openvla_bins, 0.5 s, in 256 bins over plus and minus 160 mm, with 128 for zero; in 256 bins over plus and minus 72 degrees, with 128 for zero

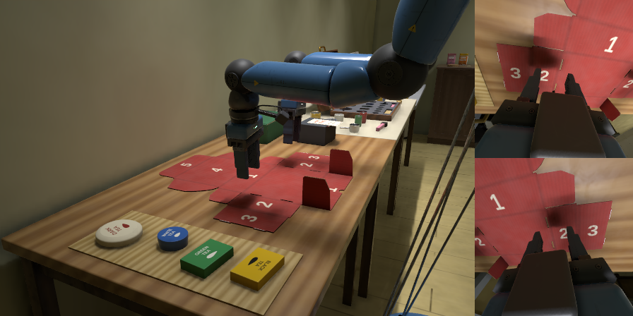R 166 -60 1166, -4 98 21, 47 -17 87, 50. L 27 25 920, 8 91 41, 46 -39 79, 50. Base. Camera 396, -2 -95 -31

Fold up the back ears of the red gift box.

96 145 176 131 128 126 136 77 156 142 125 128 130 136 128 128 128
